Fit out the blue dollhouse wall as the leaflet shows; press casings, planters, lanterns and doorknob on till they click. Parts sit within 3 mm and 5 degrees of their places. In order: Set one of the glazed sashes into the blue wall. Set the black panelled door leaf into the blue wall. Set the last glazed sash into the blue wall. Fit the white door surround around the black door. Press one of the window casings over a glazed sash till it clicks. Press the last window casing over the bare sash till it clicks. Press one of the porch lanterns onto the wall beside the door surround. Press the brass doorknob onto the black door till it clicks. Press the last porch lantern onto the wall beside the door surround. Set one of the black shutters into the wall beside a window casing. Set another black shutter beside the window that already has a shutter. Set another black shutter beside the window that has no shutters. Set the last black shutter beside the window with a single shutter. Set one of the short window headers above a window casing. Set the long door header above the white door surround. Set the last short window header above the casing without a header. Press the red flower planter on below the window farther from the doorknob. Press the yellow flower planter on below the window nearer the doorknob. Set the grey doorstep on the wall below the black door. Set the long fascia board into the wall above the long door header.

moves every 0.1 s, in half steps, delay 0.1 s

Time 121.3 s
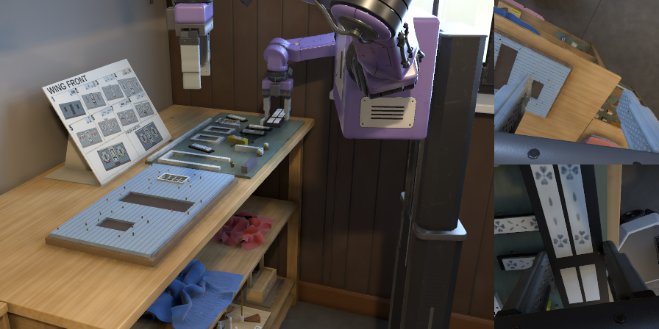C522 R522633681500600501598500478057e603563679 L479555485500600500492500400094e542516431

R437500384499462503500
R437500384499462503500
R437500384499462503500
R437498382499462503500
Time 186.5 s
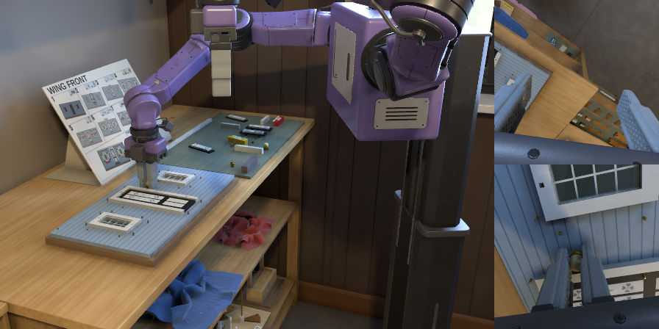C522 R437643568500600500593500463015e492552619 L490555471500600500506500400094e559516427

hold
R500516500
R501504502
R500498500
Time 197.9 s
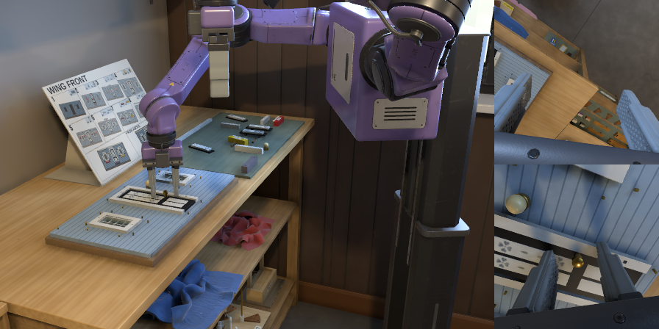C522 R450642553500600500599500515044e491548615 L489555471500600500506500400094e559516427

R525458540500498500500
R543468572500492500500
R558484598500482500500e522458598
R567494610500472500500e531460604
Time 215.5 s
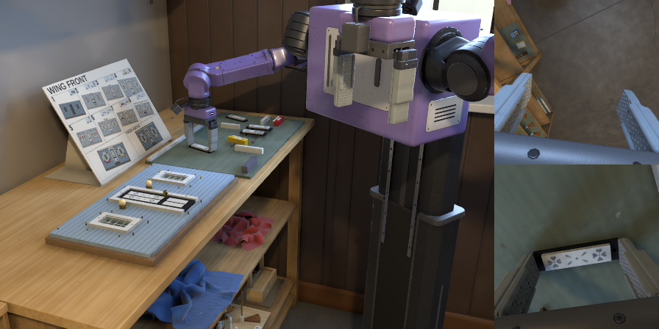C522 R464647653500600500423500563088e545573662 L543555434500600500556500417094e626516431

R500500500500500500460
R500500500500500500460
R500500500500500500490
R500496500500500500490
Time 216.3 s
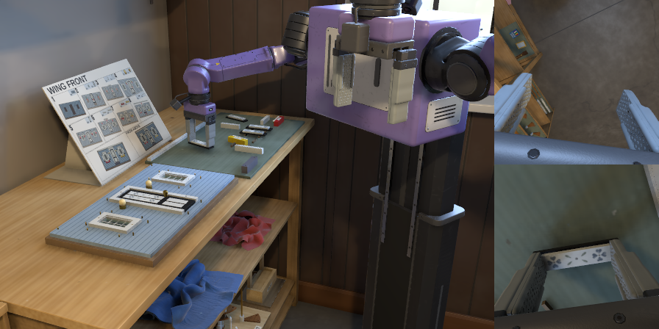C522 R463642653500600500423500563071e545572662 L543555434500600500556500417094e626516431

R476448404499496498500
R469470384499492498500
R466488370499490498500
R465496366500488500500
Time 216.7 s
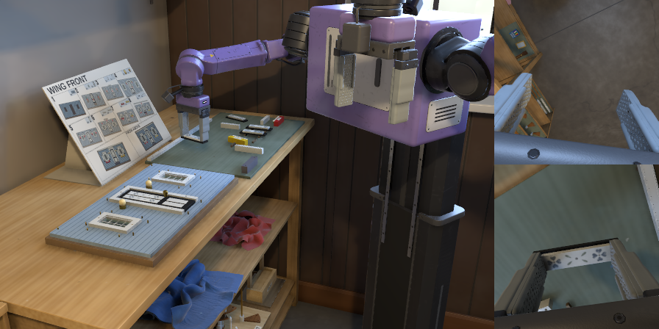C522 R458634633500600501420500560071e535569664 L543555433500600500556500417094e626516431

R465498366498488501500
R465498368498488501500
R465498366498490501500
R465498366498488501500
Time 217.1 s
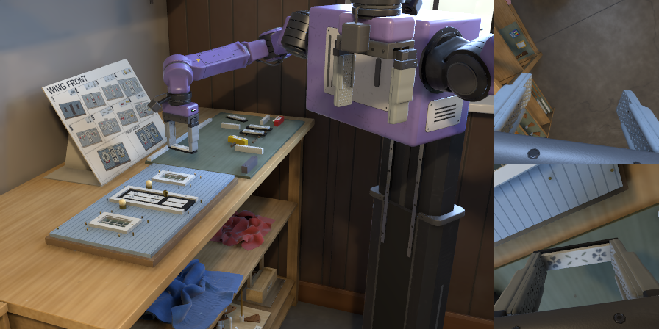C522 R452633610501600501416500555071e517567661 L543555434500600500555500417094e626516431

R465500366498488501500
R465500366498488501500
R464498369498490501500
R464496369498490501500
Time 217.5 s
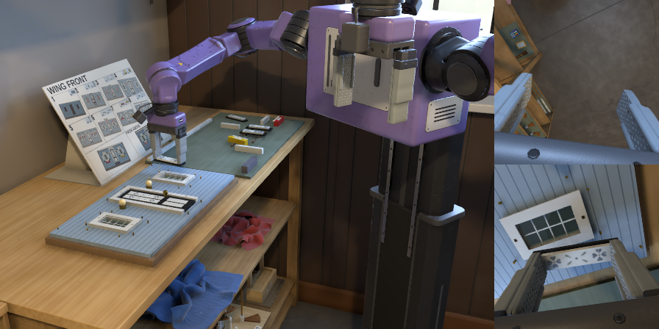C522 R446634586501600501412500548071e492555651 L543555434500600500556500417094e626516431

R464496369496490501500
R465498366496488501500
R464500364496488501500
R464500364496488501500
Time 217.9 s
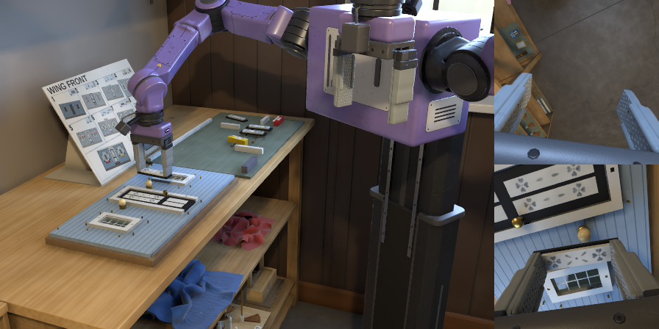C522 R439633564501600501409500542071e474540629 L543555433500600500555500417094e626516431

R464500364496490501500
R465502368498490501500
R470510381
R475518401498496501500
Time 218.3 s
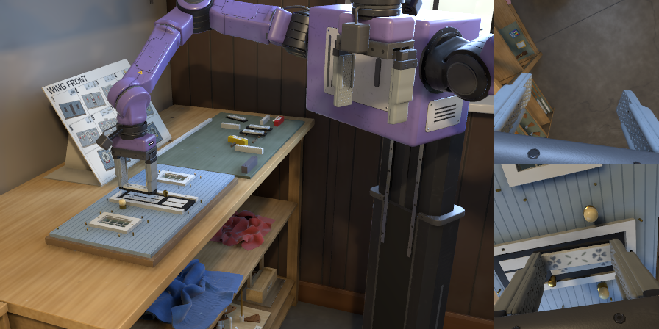C522 R434634543501600501407500537071e467538611 L543555434500600500555500417094e626516431

R481528430
R486532456
R493524479
R495512493
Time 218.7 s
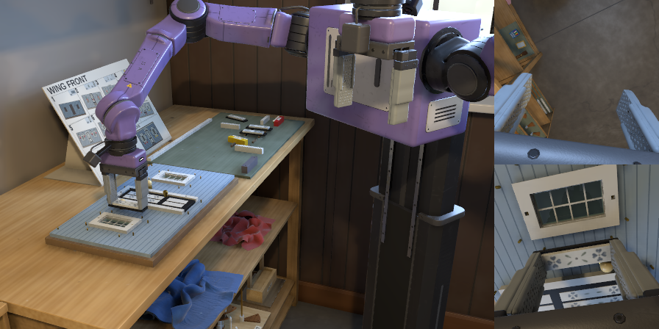C522 R431638531501600501407500537071e464542596 L543555433500600500556500417094e626516431

hold
hold
hold
R498504501500498500500
R497506499
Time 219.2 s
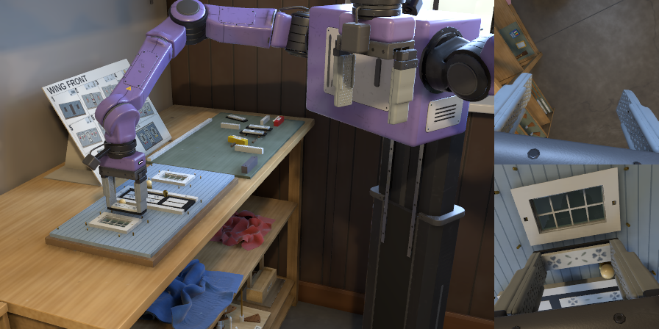C522 R431639531500600500407500536071e464543595 L543555433500600500556500417094e626516431

R497508499
R497508499
R498508501
R500510500
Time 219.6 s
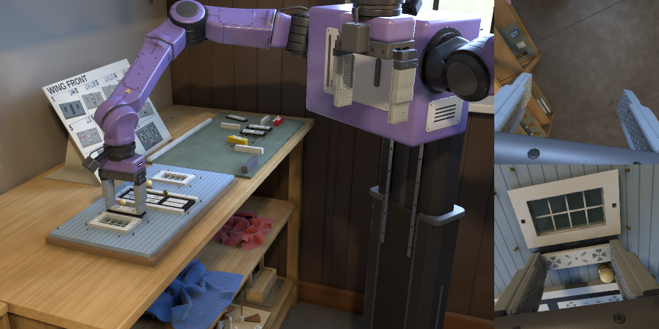C522 R430641531500600500407500536071e464544595 L543555433500600500556500417094e626516431

R500510500
R500510500
hold
hold
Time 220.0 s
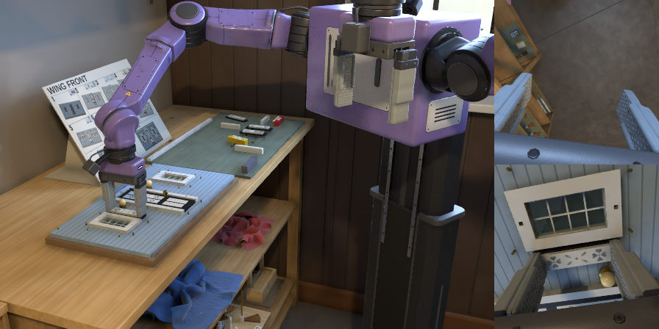C522 R430642531500600500407500536071e464545594 L543555434500600500556500417094e626516431

hold
R500500500500500500517
hold
hold
hold
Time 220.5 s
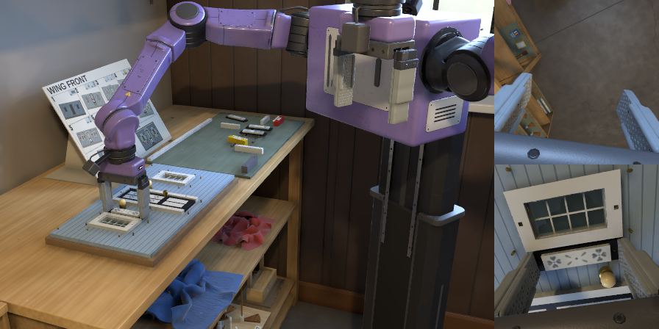C522 R430642530500600500407500536088e464545594 L543555433500600500556500417094e626516431

R501488502
R504468505
R511458526
R527460556
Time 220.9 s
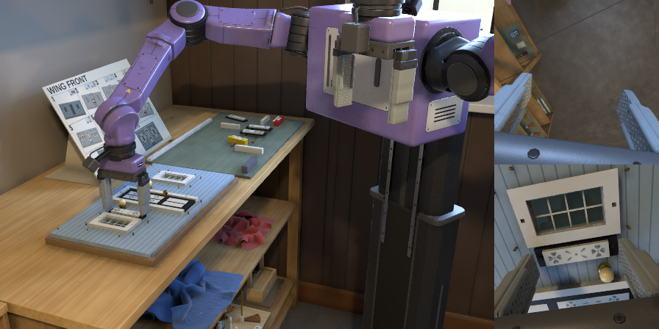C522 R431638531500600500407500536088e464542597 L543555433500600500556500417094e626516431

R541474590
R552486609
R555494618
R558500620
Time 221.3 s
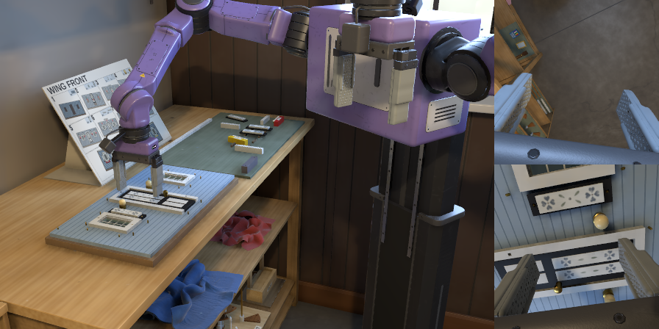C522 R439635549500600500407500536088e468538616 L543555434500600500555500417094e626516431

R558500620
R558500620
R558500621
R558500620
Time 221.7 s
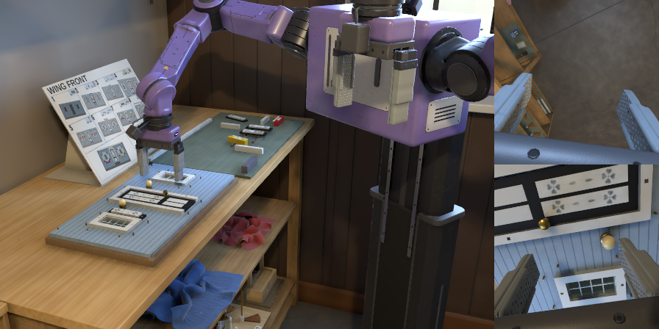C522 R447634567500600500407500536088e476540633 L543555433500600500556500417094e626516431

R561502616e644650625
R560504614e662652597
R560504619502500499500e667610570
R557502624
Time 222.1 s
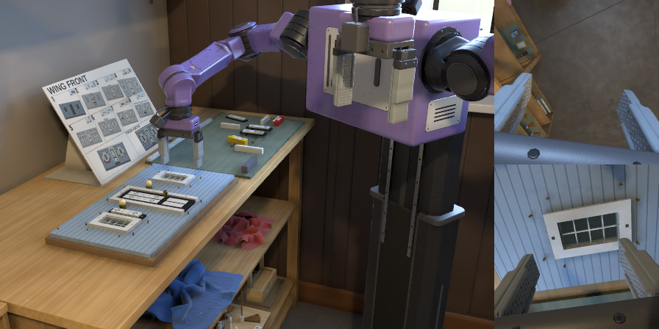C522 R458635587500600499407500536088e500563655 L543555434500600500555500417094e626516431

R557500624
R558500626504502499500
R557500624
R557500624
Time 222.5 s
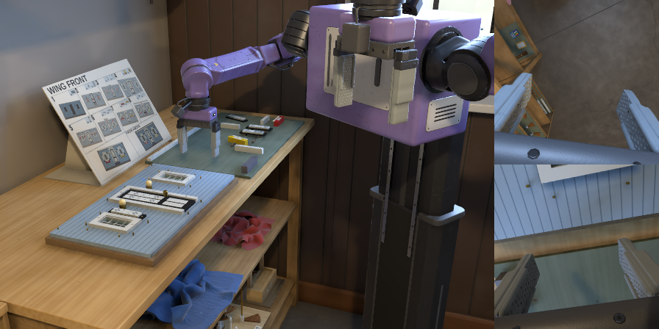C522 R468635608500600498407500536088e529572662 L543555433500600500556500417094e626515431

R557500624e621454501
R557500624e608428500
R556500622e587398499
R555500618e552348498 Le498500501
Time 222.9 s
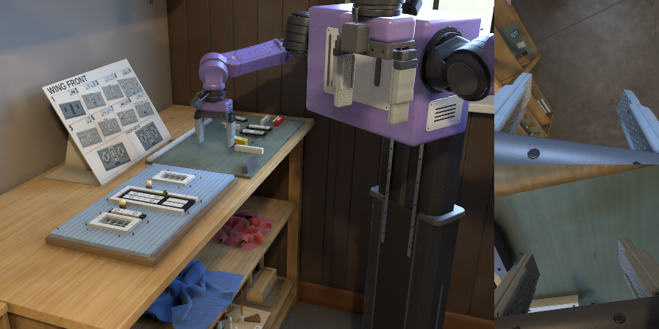C522 R478635629500600499407500536088e551565663 L543555434500600500555500417094e626515431

R554500616e507302491
R554500615e469282477
R554498615e442302461
R554498615e433346456
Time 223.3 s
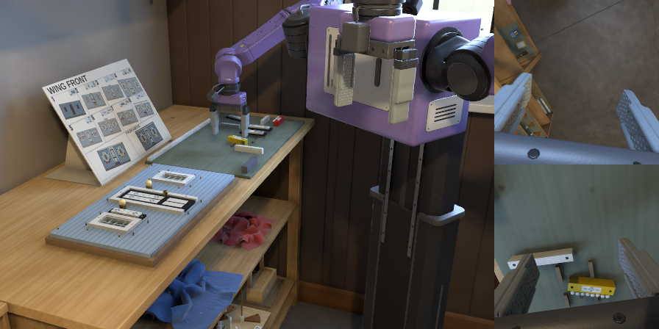C522 R489635652500600499407501536088e553527660 L543555434500600500555500417094e626516431

R553498619e441392460
R553498619e462438471
R551498613e484472485
R548498600e499492496
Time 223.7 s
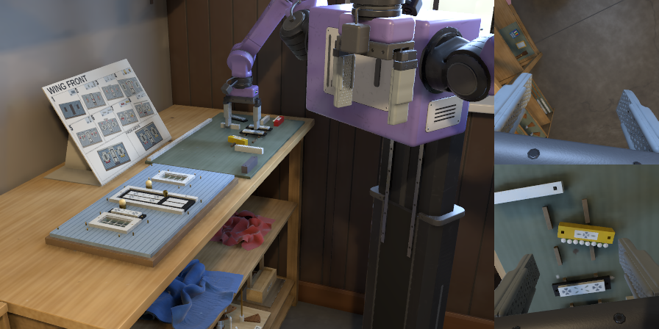C522 R497634670500600500407500536088e546513655 L543555433500600500556500417094e626516431

R540500581e498500501
R531500563e494500502
R522500543e490500501
R513498523e494498500
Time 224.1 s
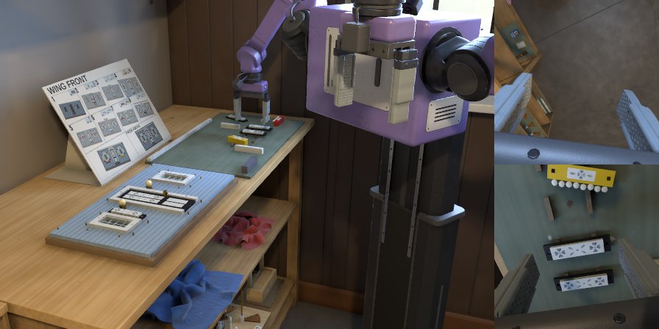C522 R504634684500600500407500536088e545513654 L544555434500600500556500417094e626516431

R505500509e496498499
hold
hold
hold
R499518496
